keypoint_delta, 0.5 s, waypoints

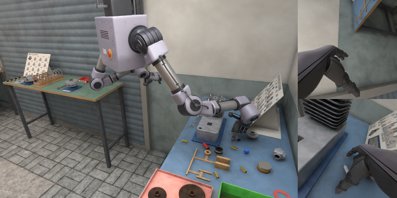R 458 689 935, -26 97 -1, 45 13 89, 66, tips 15 -8 124, 26 103 124, 5 44 74, -11 40 66, -27 38 59. L 4 538 1468, -11 74 67, -96 8 -25, 96, tips 15 12 123, 26 -105 124, 5 -106 125, -16 -106 122, -40 -102 103. Base. Camera 707, -2 42 91, 100 6 0

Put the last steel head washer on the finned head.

R505499501507501502503499494t500500500i500498502m500500500r500500500l500500500 L500500500 B500500500
